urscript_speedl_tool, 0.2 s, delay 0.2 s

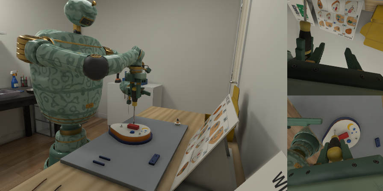R -38 173 870, 1 100 0, 78 -1 -63, 29. L 11 182 958, 59 5 -81, 81 0 59, 56. Base. Camera 1150, 1 19 98, 100 -4 0

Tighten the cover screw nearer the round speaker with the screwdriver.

speedl(in_tool([-0.006, 0.003, -0.005, -0.01, 0.00, 2.04]), a=5) # right
rq_move(211) # right
speedl(in_tool([0.000, 0.000, 0.000, 0.00, 0.00, 0.00]), a=5) # left
rq_move(124) # left
set_base([0.000, 0.000, 0.00])
